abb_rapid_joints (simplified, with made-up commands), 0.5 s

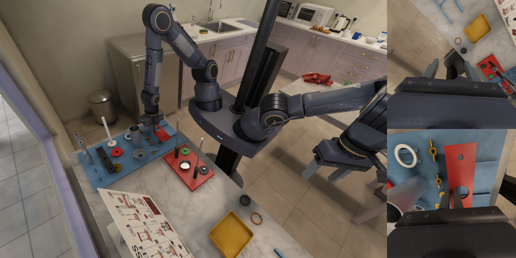R joints -5 44 -20 122 -26 14 107, 366 -246 65, 0 0 -100, -100 4 0, 9. L joints -56 -39 -53 107 -50 98 43, 253 441 365, 0 0 -100, 65 -76 0, 63. Torso joints 590. Base. Camera 713 362 762, -53 -48 -70, -73 67 9
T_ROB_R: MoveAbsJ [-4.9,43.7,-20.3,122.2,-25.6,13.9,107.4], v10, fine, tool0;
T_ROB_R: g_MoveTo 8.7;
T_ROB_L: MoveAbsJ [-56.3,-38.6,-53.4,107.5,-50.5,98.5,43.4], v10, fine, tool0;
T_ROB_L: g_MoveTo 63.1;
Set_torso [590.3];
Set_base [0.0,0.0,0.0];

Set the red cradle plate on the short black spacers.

T_ROB_R: MoveAbsJ [-14.9,33.7,-15.9,114.2,-19.8,35.3,110.2], v300, fine, tool0;
T_ROB_R: g_MoveTo 6.3;
T_ROB_L: MoveAbsJ [-56.4,-38.5,-53.5,107.4,-50.5,98.4,43.4], v10, fine, tool0;
Set_base [0.1,0.0,0.0];
